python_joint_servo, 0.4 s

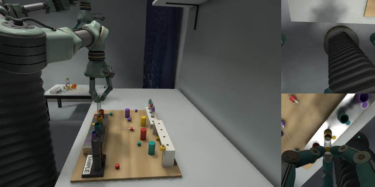R joints 17 75 -19 126 119 -120 -77, 333 -418 155, 0 0 -100, -93 37 0, 9, tips 0 -14 146, 11 6 146, -11 6 146. L joints 106 10 -85 92 -114 119 -46, 452 -25 361, 0 0 -100, 0 -100 0, 142, tips 0 82 147, 71 -41 147, -71 -41 147. Torso joints 480. Base. Camera 76 -1011 400, 58 74 -33, 79 -61 4
right.servo_j([0.295, 1.312, -0.328, 2.193, 2.068, -2.101, -1.352])
right.gripper.move(0.009)
right.move_thumb(0.000, -0.014, 0.146)
right.move_index(0.011, 0.006, 0.146)
right.move_middle(-0.011, 0.006, 0.146)
left.servo_j([1.851, 0.168, -1.488, 1.609, -1.994, 2.079, -0.806])
left.gripper.move(0.142)
left.move_thumb(0.000, 0.082, 0.147)
left.move_index(0.071, -0.041, 0.147)
left.move_middle(-0.071, -0.041, 0.147)
torso.move(0.480)
base.move(0.000, 0.000, 0.000)

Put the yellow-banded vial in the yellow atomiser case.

right.servo_j([0.277, 1.296, -0.340, 2.196, 2.029, -2.100, -1.347])
right.gripper.move(0.000)
right.move_thumb(0.000, 0.001, 0.139)
right.move_index(-0.009, -0.006, 0.133)
right.move_middle(0.008, -0.003, 0.135)
